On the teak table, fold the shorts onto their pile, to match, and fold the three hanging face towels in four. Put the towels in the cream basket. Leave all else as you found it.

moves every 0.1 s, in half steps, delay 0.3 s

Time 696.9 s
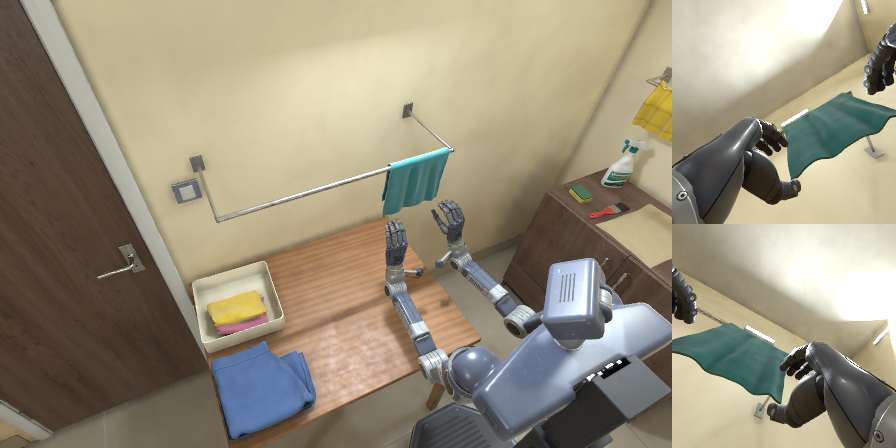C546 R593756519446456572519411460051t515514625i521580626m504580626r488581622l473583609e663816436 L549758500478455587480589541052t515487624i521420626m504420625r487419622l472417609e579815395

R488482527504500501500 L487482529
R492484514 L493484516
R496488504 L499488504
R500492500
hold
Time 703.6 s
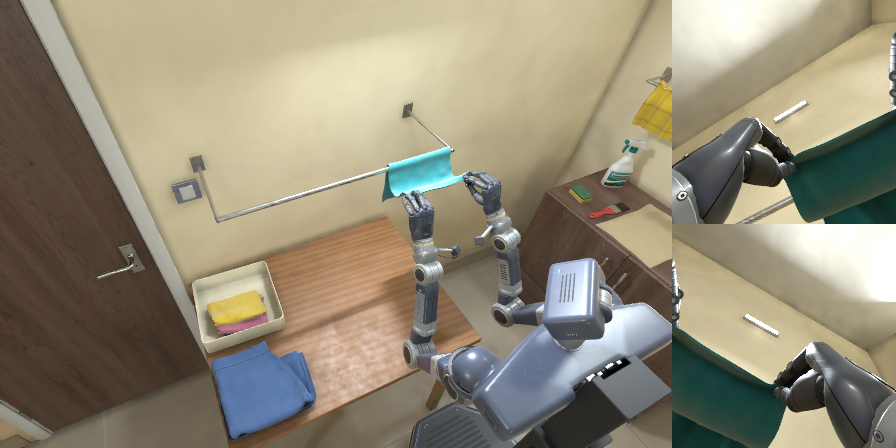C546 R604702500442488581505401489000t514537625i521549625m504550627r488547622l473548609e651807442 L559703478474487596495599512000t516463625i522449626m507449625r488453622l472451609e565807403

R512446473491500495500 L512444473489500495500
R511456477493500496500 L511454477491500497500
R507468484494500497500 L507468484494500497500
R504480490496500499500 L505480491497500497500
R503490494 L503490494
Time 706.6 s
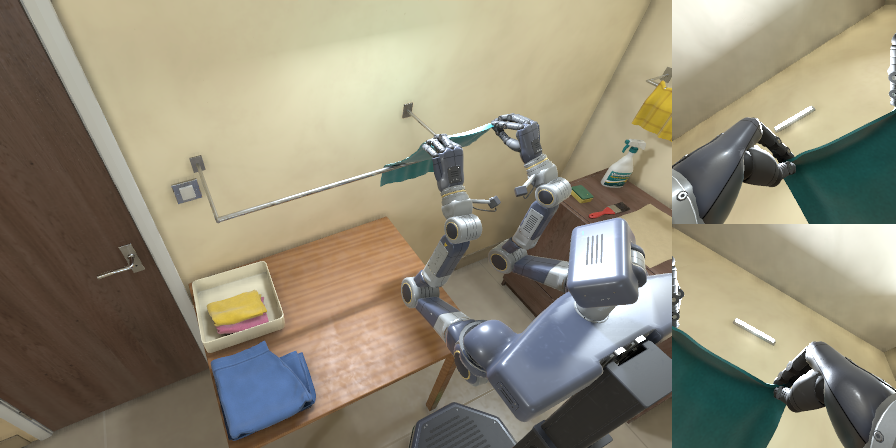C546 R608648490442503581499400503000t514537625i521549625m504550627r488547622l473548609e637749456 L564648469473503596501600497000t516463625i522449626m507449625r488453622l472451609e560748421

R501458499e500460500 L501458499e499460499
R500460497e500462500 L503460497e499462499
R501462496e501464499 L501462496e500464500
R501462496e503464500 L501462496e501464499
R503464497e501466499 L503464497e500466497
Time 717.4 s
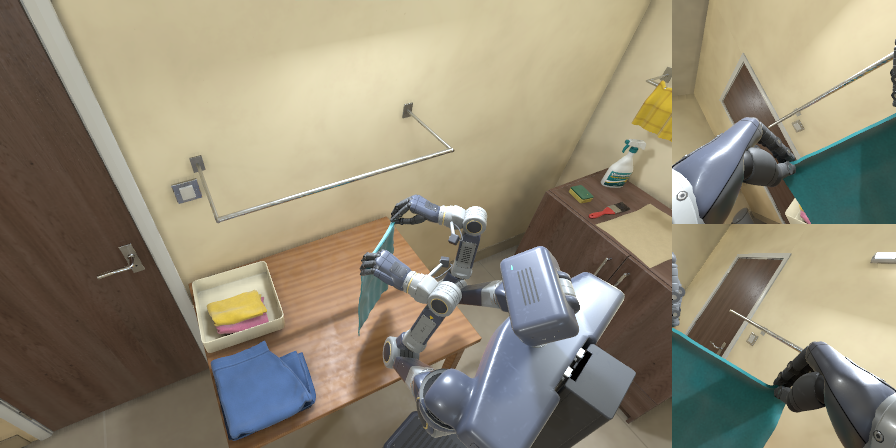C546 R544723471429568518439427531000t514538624i521549625m504549627r488547622l473548609e596783445 L521723426445567549561573469000t516463625i522450625m507449625r488453622l472451609e548782387

R501508499 L501508496497498497500
hold
hold
hold
L501498496
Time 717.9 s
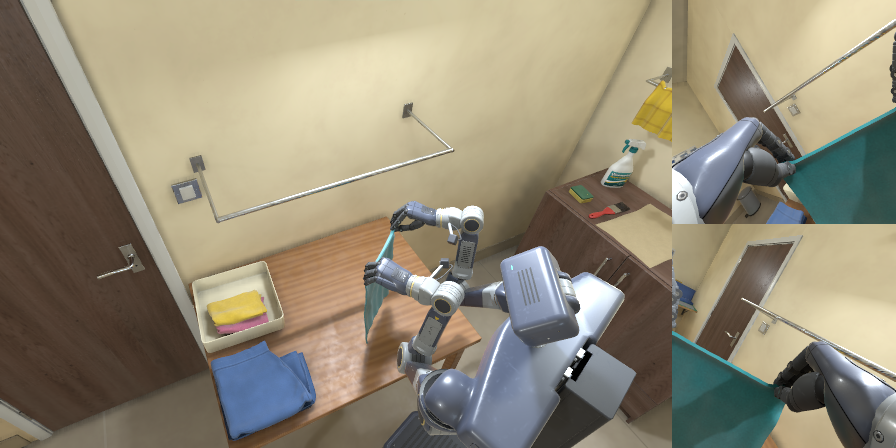C546 R545731471434574511432434532000t514539624i521549625m504549627r488547622l473548609e598785444 L523731425449574543568566468000t516463625i522450625m507449625r488453622l472451609e556785385

hold
hold
hold
hold
hold
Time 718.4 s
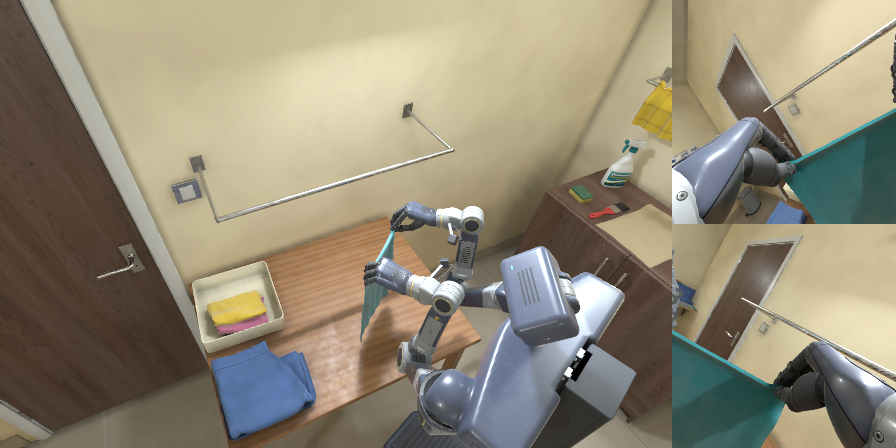C546 R545731471434574512432434532000t514539624i521549625m504549627r488547622l473548609e598785444 L523731425449574543568565468000t516463625i522450625m507449625r488453622l472451609e556785385

hold
hold
hold
hold
hold
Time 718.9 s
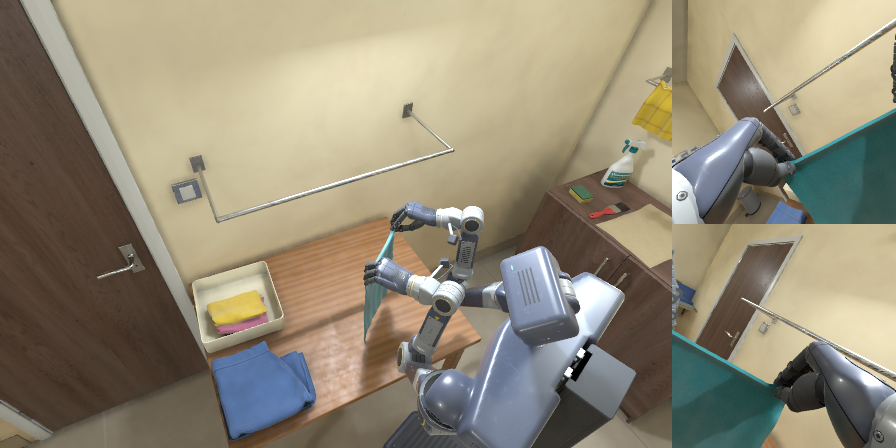C546 R545731471434574512432434532000t514539624i521549625m504549627r488547622l473548609e598785444 L523731425449574543568566468000t516463625i522450625m507449625r488453622l472451609e556785385

hold
hold
hold
hold
hold
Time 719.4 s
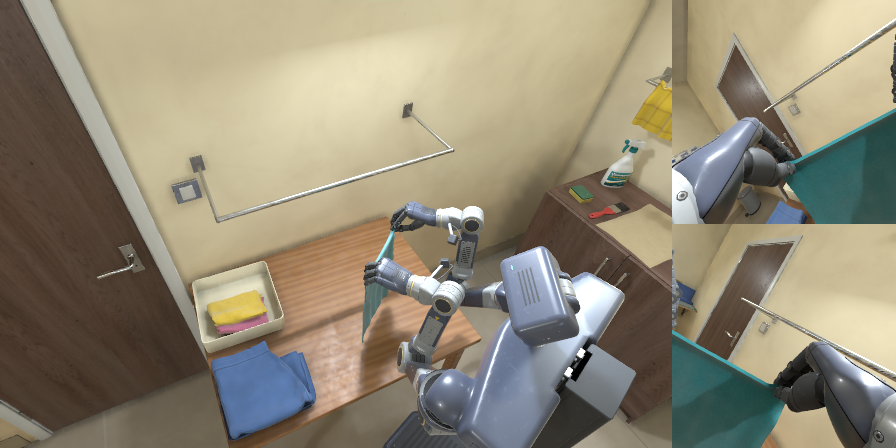C546 R545731471434574512432434532000t514539624i521549625m504549627r488547622l473548609e598785444 L523731425449574543568566468000t516463625i522450625m507449625r488453622l472451609e556785385

hold
hold
hold
hold
hold
hold
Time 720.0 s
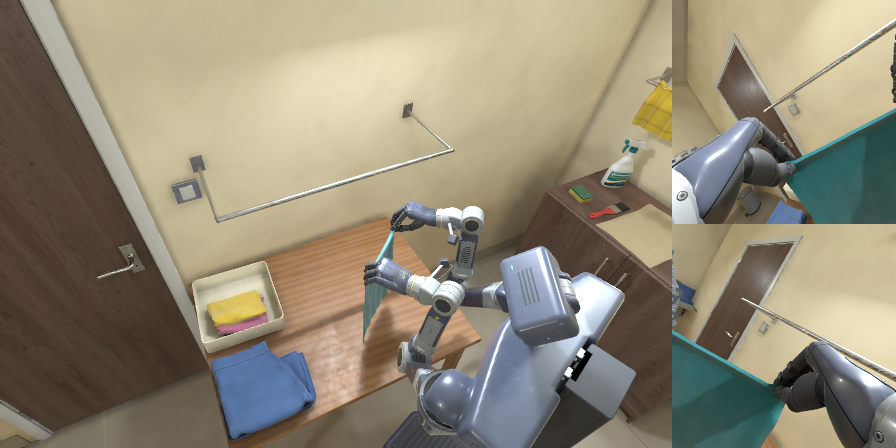C546 R545731471434574512432434532000t514539624i521549625m504549627r488547622l473548609e598785444 L523731425449574543568566468000t516463625i522450625m507449625r488453622l472451609e556785385

hold
R504502496 L503504494
R505510494499500499500 L504510493e517512488
R510520493 L510520493500500497500e528520479
R513530493500500497500 L514530491498500496500e521524475
R511538494498500496500 L511538491
R504542496498500496500 L503542494497500497500
R490538502498500496500 L490540502498500496500
R476536508498500496500 L476536508498500496500
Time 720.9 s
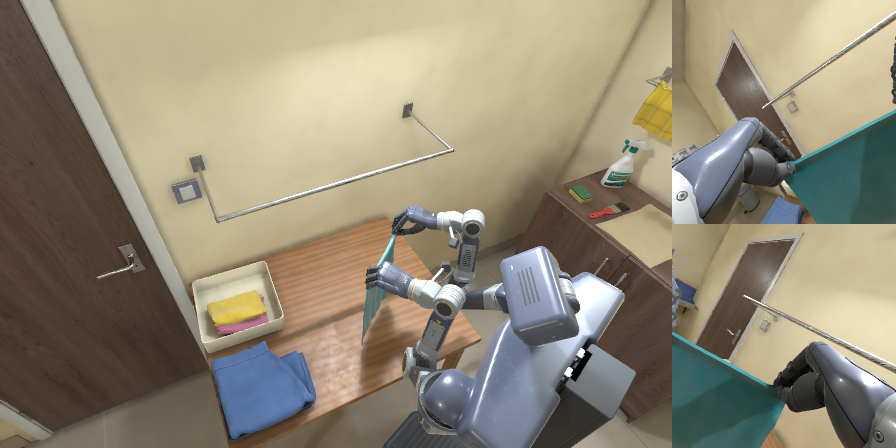C546 R547735470435575511431435532000t514539624i521549625m504549627r488547622l473548609e600788441 L525735424450575543569564468000t516463625i522450625m507449625r488453622l472451609e560789382

R464532515498500496500 L462532514498500496500
R454530520 L451530520
R450530521500500497500 L448530520500500497500
R451530520 L451532520
R455532518 L455532518499500499500
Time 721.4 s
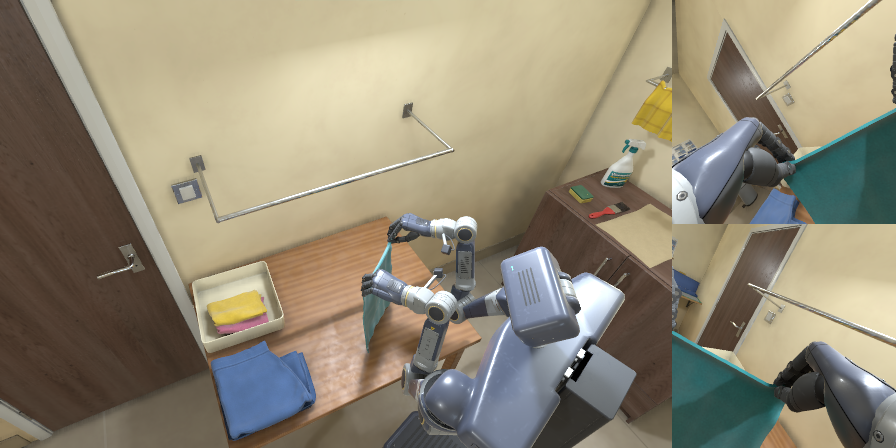C546 R543746472438578509428439534000t514539624i521549625m504549627r488547622l473548609e604794436 L521746426452578541571561466000t516463625i522451625m507449625r488453622l472451609e558796373

R458534518500500500500 L457534517
R458534518 L457534517
R458536518500500497500 L458538518501500499500
R458538518 L455538518
R457536520 L452536518500500500500
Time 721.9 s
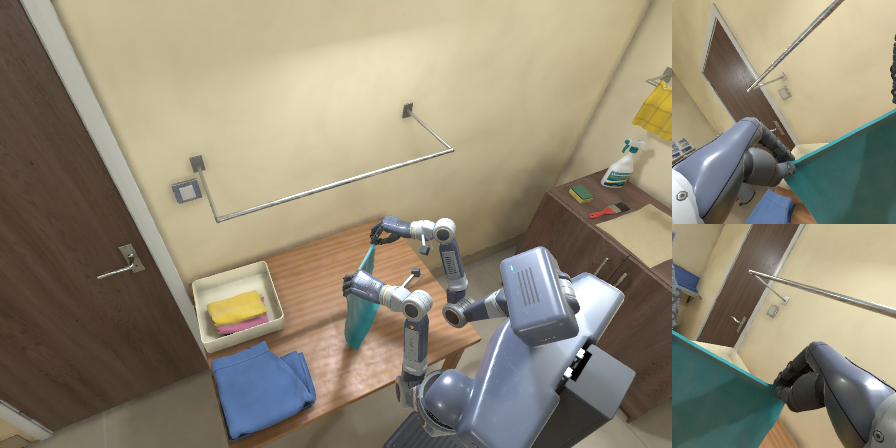C546 R529755478439579509427440534000t514539624i521549625m504549627r488547622l473548609e604795433 L508755432454579540573560466000t516463625i522451625m507449625r488453622l472451609e554799367

R455538518500502500500 L454538520499500499500
R457538520 L455538518
R457538520 L455538518
R458538518500500500500 L457540520500500500500
R461538518 L458542518
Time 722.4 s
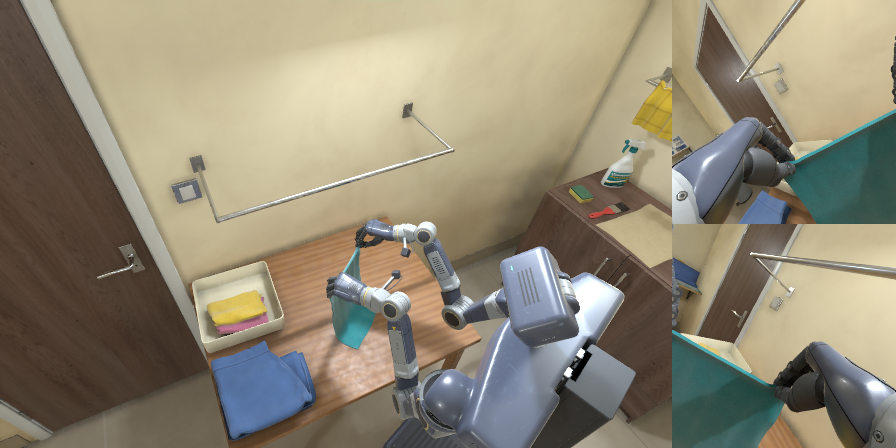C546 R517766484441580508426442534000t514539624i521549625m504549627r488547622l473548609e602795432 L496766438455580540574558466000t516463625i522451625m507449625r488453622l472451609e552802361

R462538517 L461540515
R465540514 L464540515500500500500
R468542514501500499500 L468542514
R473542513 L471544511
R476542511 L473544511
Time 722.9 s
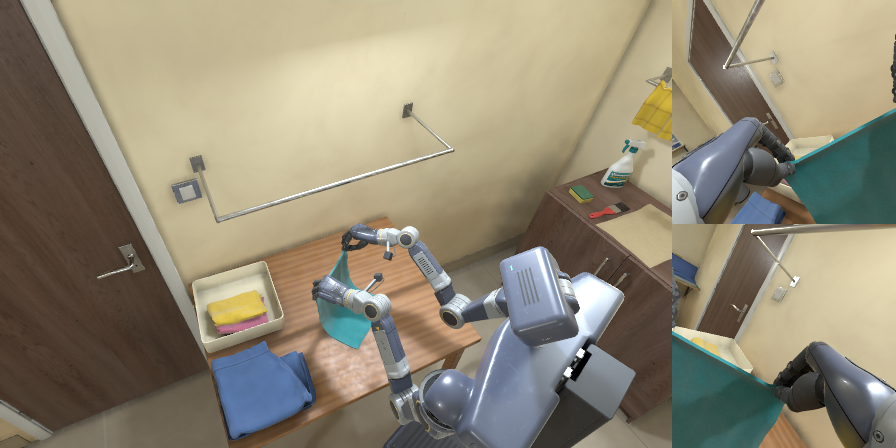C546 R505777489441580508426442535000t514539624i521549625m504549627r488547622l473548609e600794432 L484777443455580540574558466000t516463625i522451625m507449625r488453622l472451609e550803359

R480544509 L479544508500500500500
R486546506 L485544505
R492546503 L489546503
R497546500 L496546502500500500500
R506550497 L506550497
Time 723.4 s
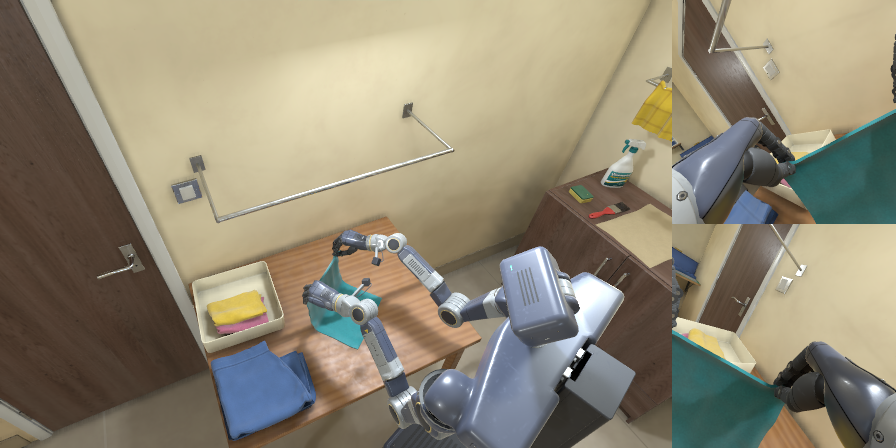C546 R497789493442581508426443534000t514539624i521549625m504549627r488547622l473548609e599793432 L476789447456581539574558465000t516463625i522451625m507449625r488453622l472451609e549803357

R514552494 L514554491
R521548490 L522548488
R529540486 L527540487
R536532482 L533534482
R543528480 L542530479
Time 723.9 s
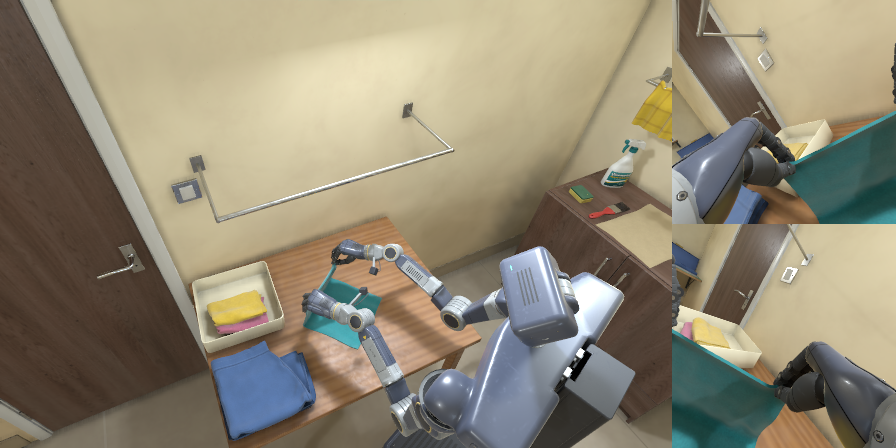C546 R497803493442581508426443534000t514539624i521549625m504549627r488547622l473548609e602796430 L475803447456581539574557465000t516463625i522451625m507449625r488453622l472451609e551805352

R548528479 L549528477
R550526476 L550526476
R550526476 L549528475
R549528477 L547528476
R546530478 L546530478
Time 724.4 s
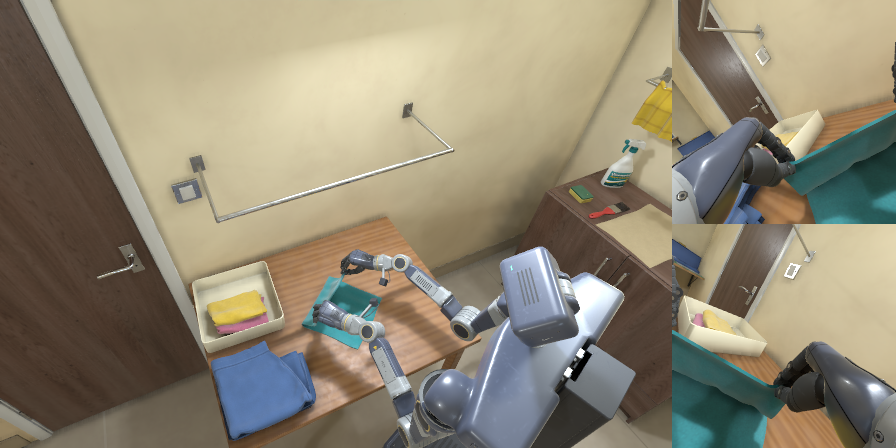C546 R507813488441581509426442534000t514539624i521549625m504549627r488547622l473548609e611802424 L485813443456581540574558465000t516463625i522451625m507449625r488453622l472451609e556808342

R543530478 L543530478
R540532480 L542532479
R539532482 L540532480
R534526485 L532528484
R528522488 L527522487
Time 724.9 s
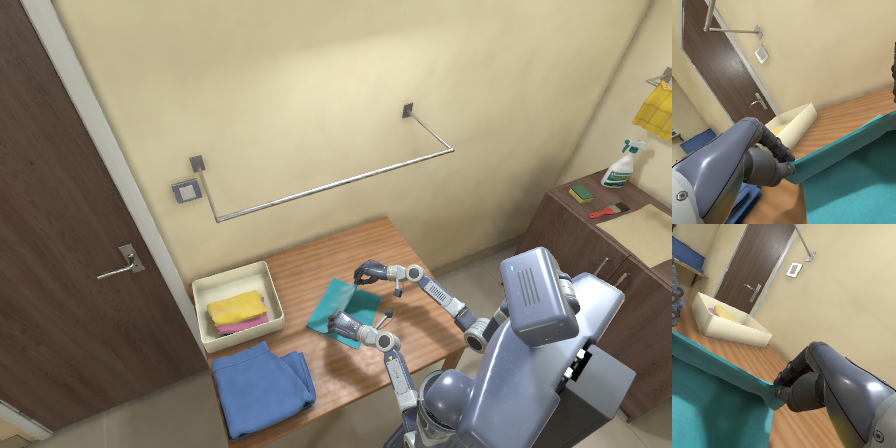C546 R520821482441581509426442534000t514539624i521549625m504549627r488547622l473548609e621806415 L498821437456581540574558465000t516463625i522451625m507449625r488453622l472451609e558808331

R520514491 L518514490
R511508494 L511508494
L506504497
hold
hold
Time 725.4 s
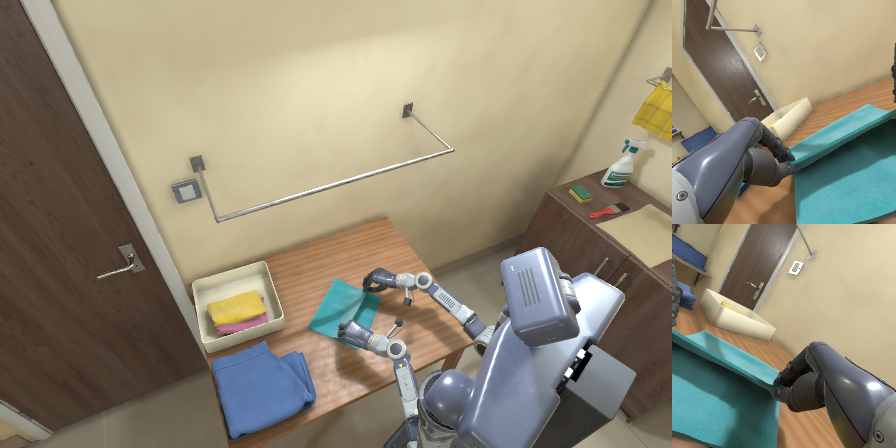C546 R528827479441581508426442534000t514539624i521549625m504549627r488547622l473548609e628808409 L506827433456581540574558466000t516463625i522451625m507449625r488453622l472451609e559808325

R501498499
hold
hold
hold
L500500500
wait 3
R504500498 L503500497
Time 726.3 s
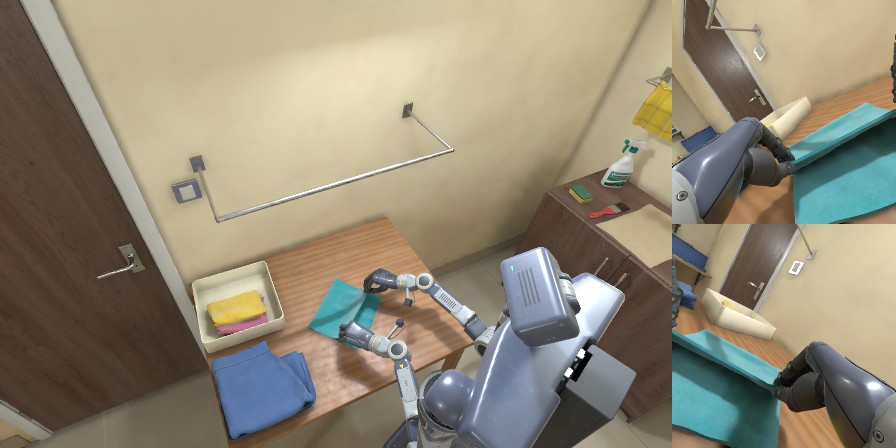C546 R528828478442581508426443534000t514539624i521549625m504549627r488547622l473548609e628808409 L507828433456581539574557465000t516463625i522451625m507449625r488453622l472451609e559808325

R508504497 L507504496
R515510493500502500500 L514508494
R522512491 L518514492500502500500
R525516488 L521516490
R527516489 L522516488
R527518489500502500500 L524518489500502500500
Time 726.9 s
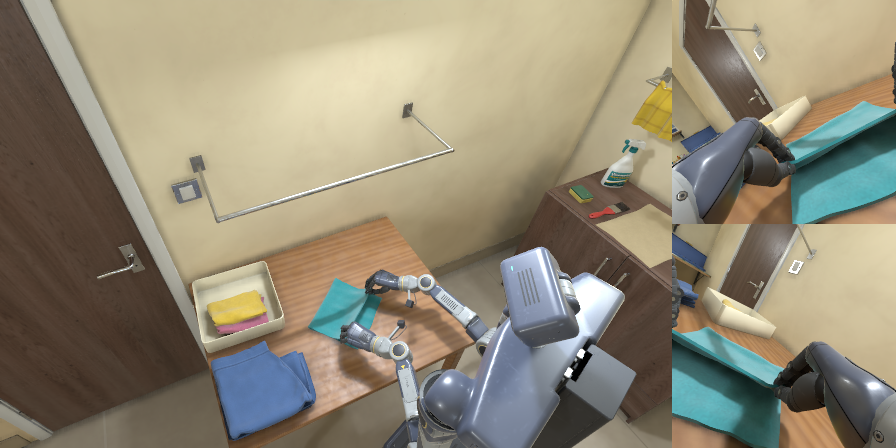C546 R531830477442581509426443535000t514539624i521549625m504549627r488547622l473548609e629808408 L508830432456581539574557465000t516463625i522451625m507449625r488453622l472451609e559808324

R527518489 L522520491
R525518488 L521518490
R524514489 L520514491
R517510494500502500500 L514510494500502500500
R510506495 L508506494
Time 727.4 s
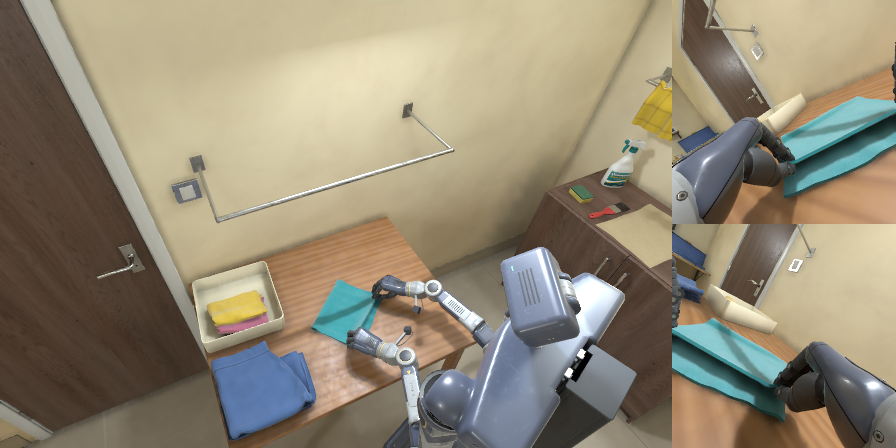C546 R537835475442581509426443536000t514539624i521549625m504549627r488547622l473548609e634808403 L514835430457581540573557464000t516463625i522451625m507449625r488453622l472451609e559808321

R504502496
L501500499
hold
hold
R504496498t506537481m501487493l500501500 L503496497i496521489m498511495
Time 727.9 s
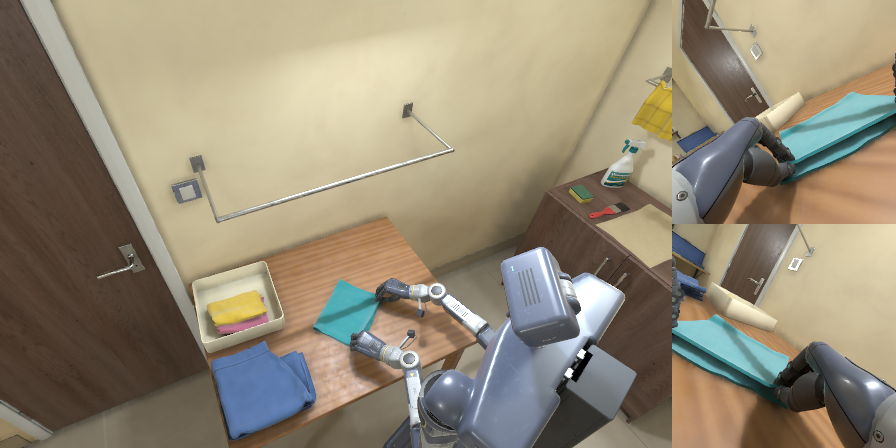C546 R540837473442581510427443537000t514539624i521549625m504549627r488547622l473548609e636808400 L517837429457581540573558463000t516463625i522451625m507449625r488453622l472451609e559807319

R508494497t504526488i498488494m500495495r499506500l498506501 L507494496t503470486i498512494m497505497r499494501l499495501
R510494495t502502497i500506499m500510498r499515501l498513501 L508494494t500495496i499493500m498491500r499487501l499486501
R508494494t502485500i501519500m500521501r499523500l500520500 L508494494t499513499i500481500m498485500r500479500l500479500
R510494495t503482501i502518501m501515500r500517500 L508494494t499517500i499479501m500486500
R510494495t501483501i501517500m501513499r501510499l501508500 L510494495t499517501i498484499m500487500r500490499l501493499
R507494496t500494501i500506500m500505499l501506500 L510494495t500507500i499494499m500493500r500495499l501495499
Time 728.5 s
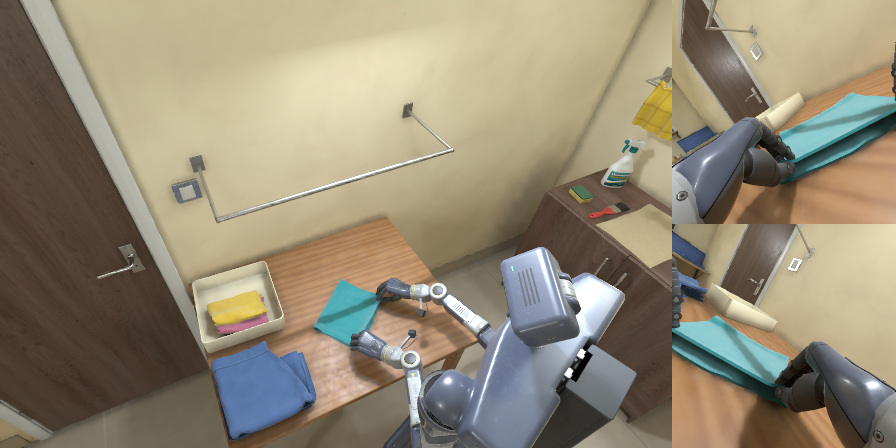C546 R541836473442581510427443537000t513539624i519552626m503553625r487553622l471555610e637808399 L518836428457581541573557463000t516462625i523448626m504446625r487447623l471445610e559807319

R507494496t500499500 L507494496t500501500i499500499
Ri500499500
hold
L501500499m500501500
hold
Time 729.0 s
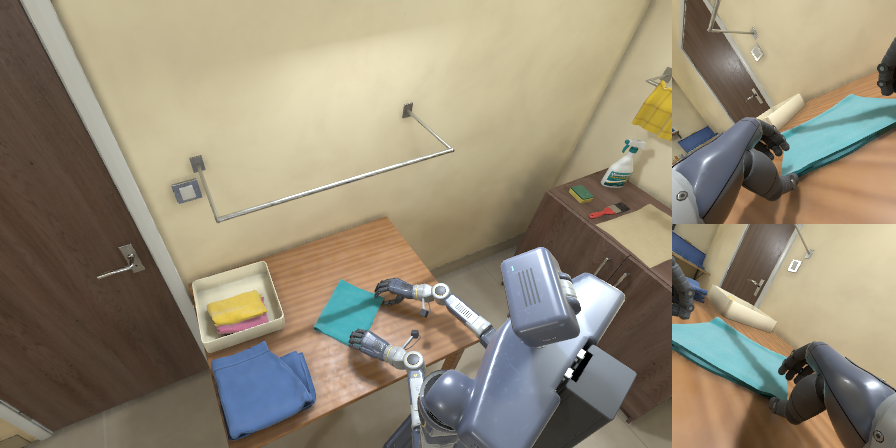C546 R544835472442581510427443537035t515522625i521572626m504571625r488571622l473573610e638808398 L520835427457581540573558463035t515478624i521428625m504429625r487429621l472427609e558807317

Rt500496500i500504500m500504500r500505500l500504500 L501498499t500505500i500496500m500496500r500495500l500495500
R503494497500500497500t500488500i500512500m500512500r500513500l500513500 L503494497499500499500t500513500i500487500m500487500r500487500l500488500
R504488496t500481500i500519500m500517500r500518500l500515499 L507490496497498497500t500519500i500481500m500482500r500484501l501484500
R508480494501502493500m500514500r500514500 L511480494494496495500m500486500r500486500
R511474494501504487500 L513470493491496495500m500492500
R508462494498504484500 L508462494488498492500l500498499
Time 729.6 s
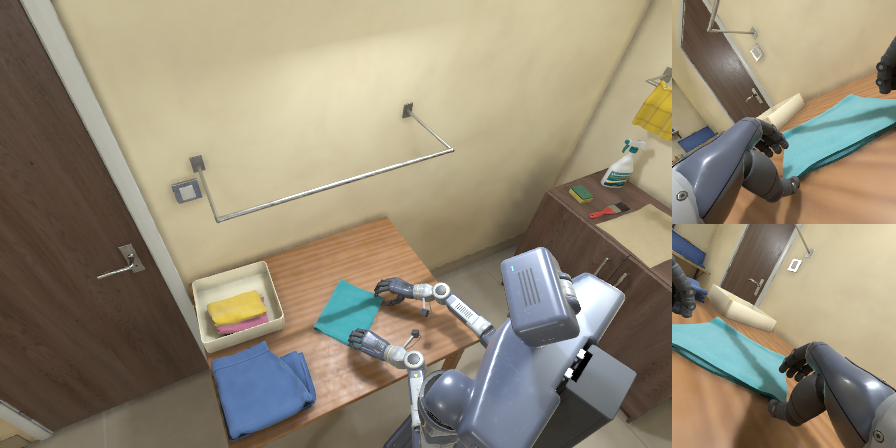C546 R544834472443581510426444537050t515515624i521579626m504580626r488580622l473583610e638808398 L520834427457581540574557463051t515486625i521420625m504420625r487420622l472417609e558807317

R503454497498504484500r500501500 L504456496490500488500
R499450499497506483500 L497452500490502485500l499497499
R497452500495508482500 L490452502490504485500
R496450502494510483500 L483450506488506486500
R494450503493512485500 L476450508488508486500
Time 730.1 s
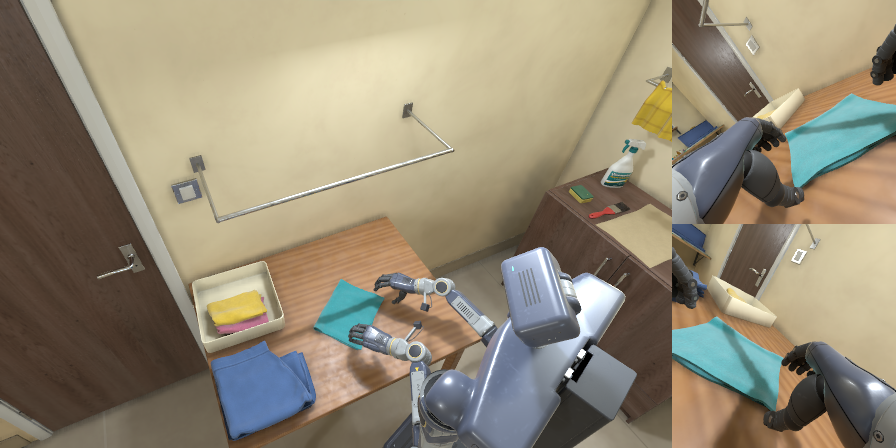C546 R546825471453588511421453540073t515503624i521591626m504590626r488591622l473589609e639808398 L522825425464588532579547460073t515497624i521409625m504409625r487409621l474411609e558808320

R490450505493512485500 L472450509491512486500
R489450506491512486500 L465450511491514486500
R486452509488514486500 L457452517491514486500
R485454510488516486500 L452454521491514486500
R485460510490514490500 L454462520493514487500
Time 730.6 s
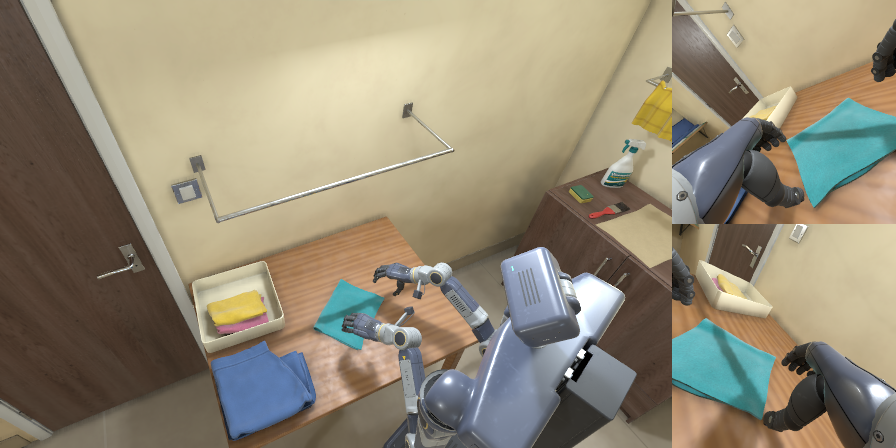C546 R545812472468594509420469551073t515503624i521591626m504590626r488591622l473589609e631808406 L517812428479595525581531449073t515498624i521409625m504409625r487409621l473408608e558808330

R486468509493510493500 L459468517495514490500
R490478505494506495500 L472478509498510493500
R493486502497504497500 L482486505500506497500
R497492500499502499500e486496500 L493492502
hold
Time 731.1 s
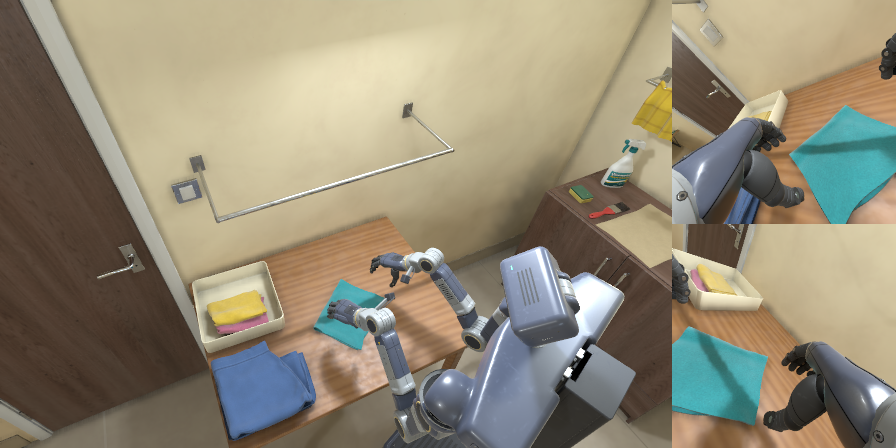C546 R541802475478598503424481562073t515503624i521591626m504590626r488591622l473589609e618805417 L505802433493598520576518438073t515498624i521409625m504409625r487409621l473408608e553806348

L501498499500500500500
hold
hold
L501500499 B502505497
B504513492
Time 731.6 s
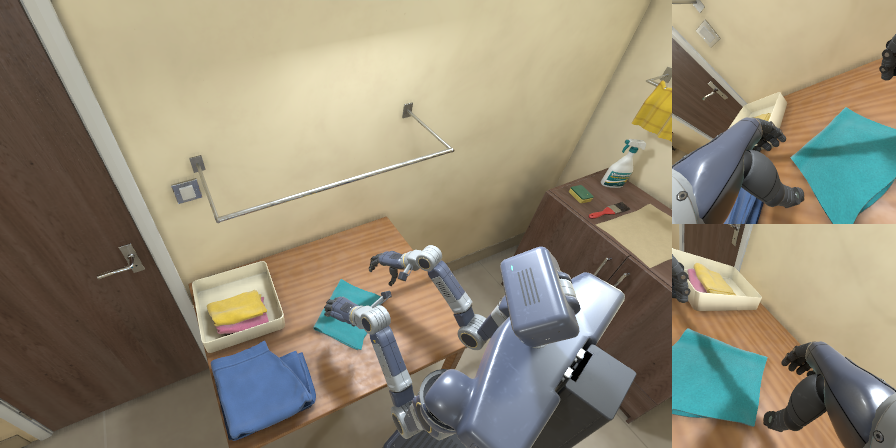C546 R540801475479598502425483564073t515503624i521591626m504590626r488591622l473589609e615804418 L504801433494598520575518436073t515498624i521409625m504409625r487409621l473408608e551805351

B508522487
B511531482
B514539476
B517546471
B520552468
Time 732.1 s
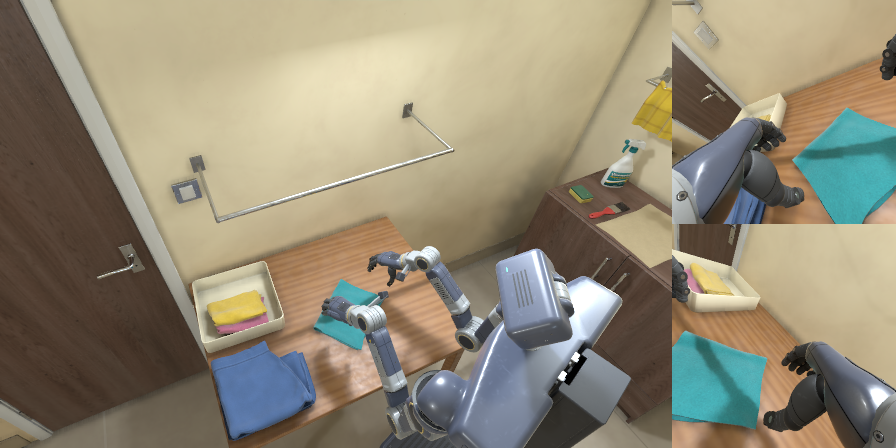C546 R538801475479598502427483566073t515503624i521591626m504590626r488591622l473589609e612804416 L500801434495598520573518434073t515498624i521409625m504409625r487409621l473408608e546805350

B521557465
B522560463
B524563461
B525564460
B525564460
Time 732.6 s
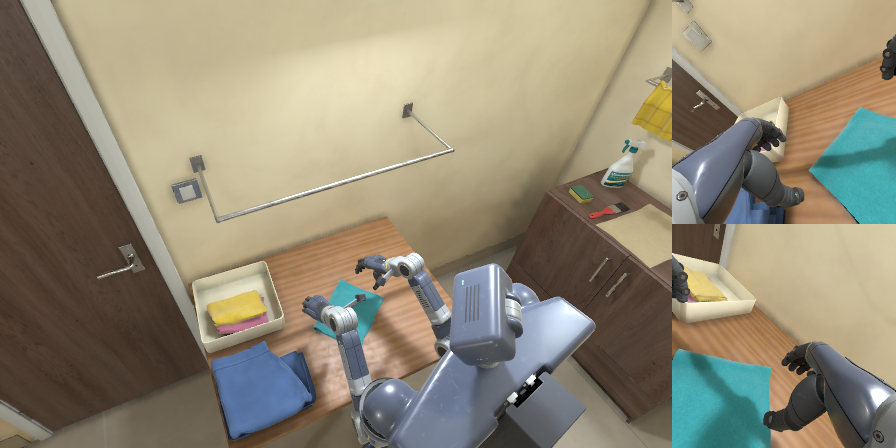C546 R525801472480598505435483574073t515503624i521591626m504590626r488591622l473589609e593804405 L483801435497598521565518426073t515498624i521409625m504409625r487409621l473408608e521805347

B524563461
B523560463
B521556465
B519551468
B516545472
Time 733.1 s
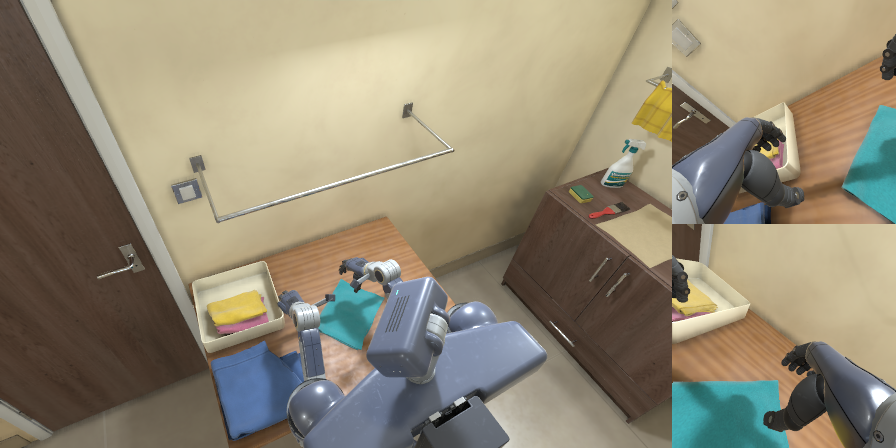C546 R508801470481598508447483583073t515503624i521591626m504590626r488591622l473589609e566804394 L461801441501598521553517417073t515498624i521409625m504409625r487409621l473408608e486805348

B514537477
B511530482
B507521487
B504512492
hold
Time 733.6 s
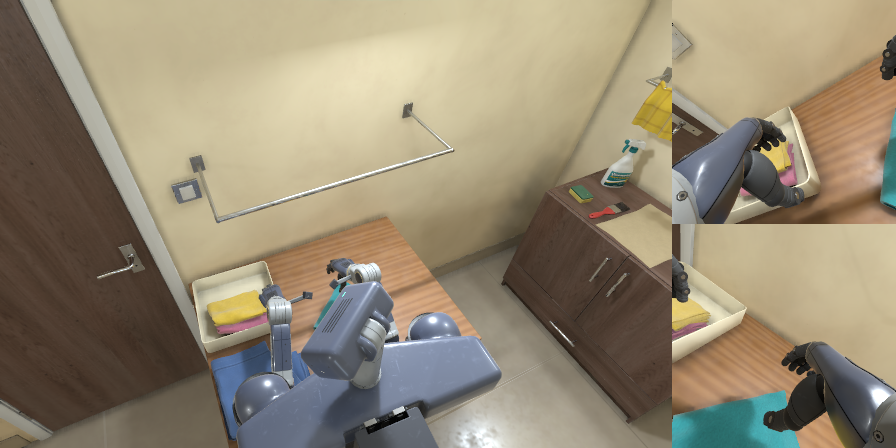C546 R497801470482598510456483588073t515503624i521591626m504590626r488591622l473589609e545804389 L447801446503598521544517412073t515498624i521409625m504409625r487409621l473408608e460805351

hold
hold
hold
hold
hold
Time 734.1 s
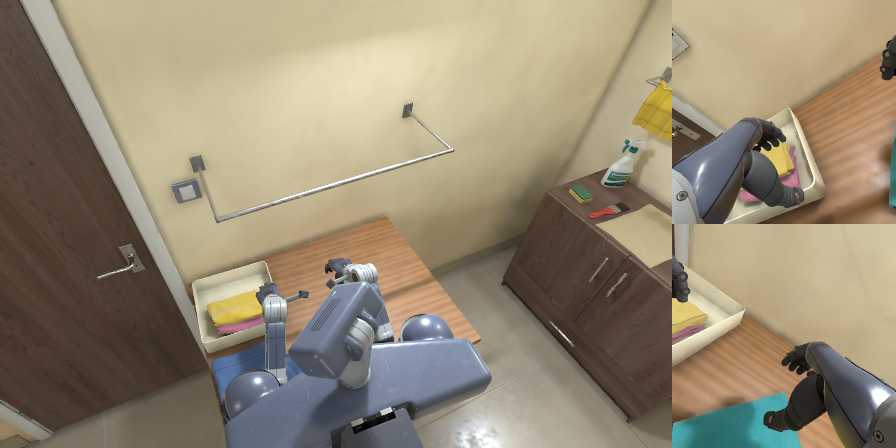C546 R496801471482598510458483589073t515503624i521591626m504590626r488591622l473589609e540804388 L445801447503598521542518411073t515498624i521409625m504409625r487409621l473408608e454805353

hold
hold
R504500496500502500500 L504500498500502500500
R507502490500504500500 L507502501500506500500
R512504481500506500500 L513506504500514500500
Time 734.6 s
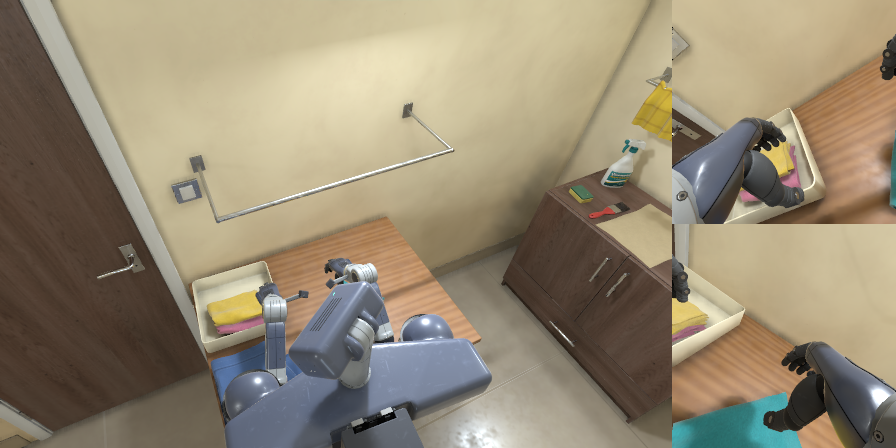C546 R495801471482598510457483589073t515503624i521591626m504590626r488591622l473589609e540804388 L445801447503598521542518411073t515498624i521409625m504409625r487409621l473408608e454805353

R518508475499510499500 L520510508497520500500
R525512471499514499500 L527514512497526500500
R529518467497516497500 L534518516497530500500
R532520467497518497500 L540520516497532500500
R533522468497520497500 L542522517497534500500
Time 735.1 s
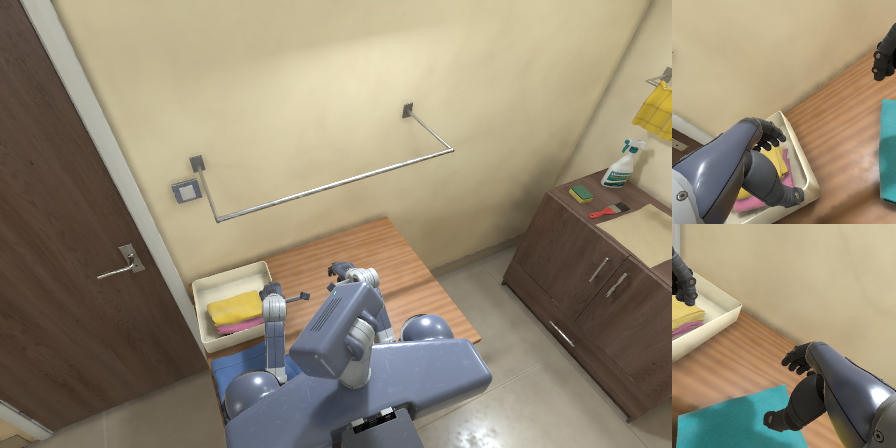C546 R499802467483598511463484592073t515503624i521591626m504590626r488591622l473589609e542806384 L449803449506598519531516406073t515498624i521409625m504409625r487409621l473408608e454805353

R533524471499520499500 L544524520497536500500
R530524474497518500500 L547526520497536500500
R529526478496518499500 L550526520497534500500
R531528482496518499500 L552526521497534500500
R531530485497518500500 L553528523497534500500
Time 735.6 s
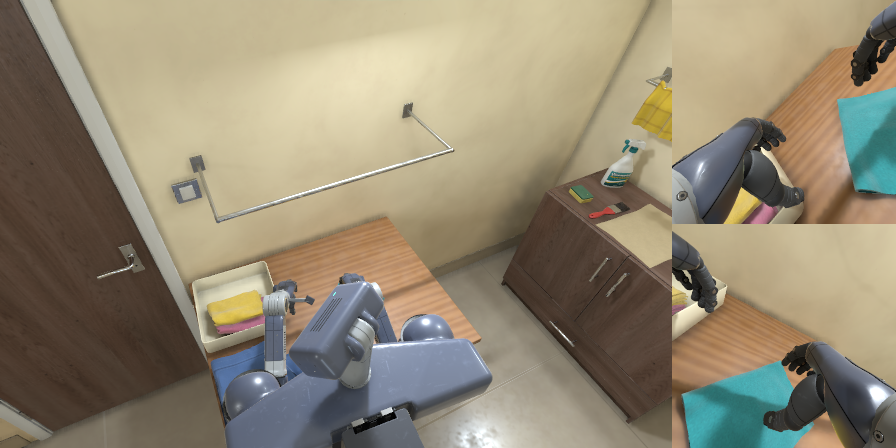C546 R507809459486598511480486597073t515503624i521591626m504590626r488591622l473589609e548808373 L460810454510599513500513401073t515498624i521409625m504409625r487409621l473408608e454804356

R532530486497518500500 L556530523497534500500
R531534488496518499500 L559532522497534500500
R531536491496520499500 L561534522497534500500
R532538492494520500500 L561534522497534500500
R530538495496518502500 L561534522499532501500
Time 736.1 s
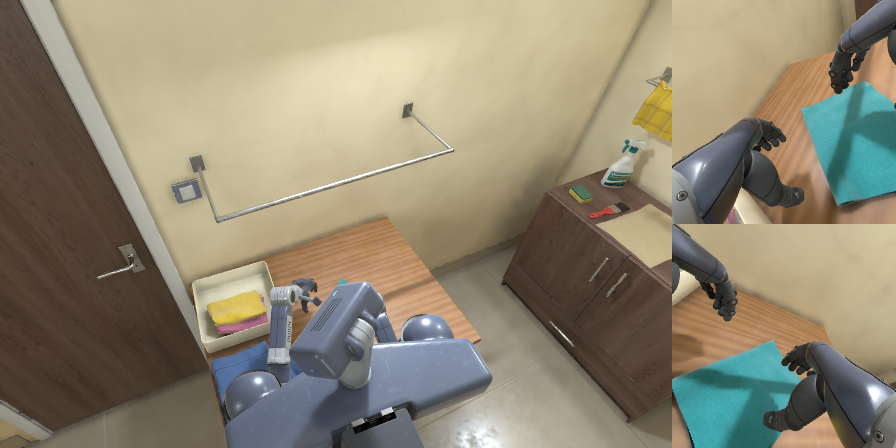C546 R516817455489599510497490599073t515503624i521591626m504590626r488591622l473589609e553808363 L475818460513599505468509406073t515498624i521409625m504409625r487409621l473408608e454802363

R527532498497514500500 L553530520499526501500
R521526498497512500500 L544524514499522501500
R514518500 L530514509500516500500
R508510500500504500500 L517508505500508500500
L509502503
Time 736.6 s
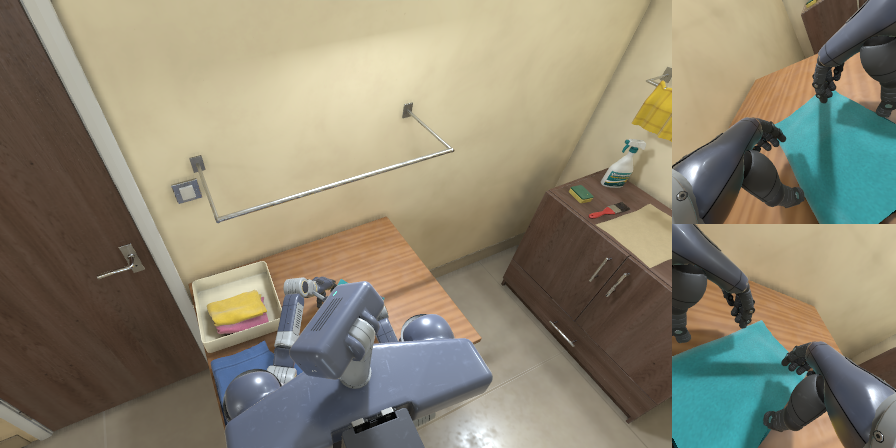C546 R524827454490599508513494599073t515503624i521591626m504590626r488591622l473589609e556808357 L491827466512599498442506419073t515498624i521409625m504409625r487409621l473408608e455796373

R500500497 L501500499
L500500497501500499500
hold
L499498499
R499500499 L499500499
